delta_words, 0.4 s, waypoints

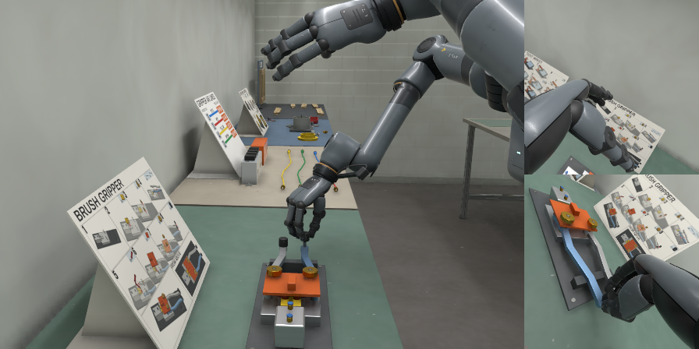R 106 424 1164, -3 100 -1, -85 -3 -52, 13, tips 17 32 123, 25 61 124, 6 62 124, -14 43 56. L 62 5 851, -48 55 68, 80 -4 60, 96, tips 17 13 122, 29 -106 123, 6 -107 125, -18 -107 121. Base. Camera 505, 0 23 97, 100 0 0

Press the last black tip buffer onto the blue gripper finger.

R down 2 near 1 tipaway 0 close 13t503517495i499491497m500490496r500500500 L right 0 B500500500
